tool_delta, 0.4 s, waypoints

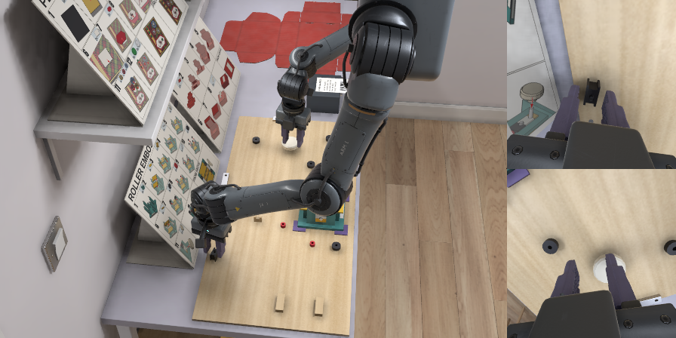R 74 1411 1532, 0 100 0, -92 0 39, 36. L -155 1454 1149, 0 100 0, 91 0 -40, 32. Base. Camera 1498, -2 71 71, 100 3 0

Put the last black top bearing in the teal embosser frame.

R500500500 L500500508500500500500 B500500500
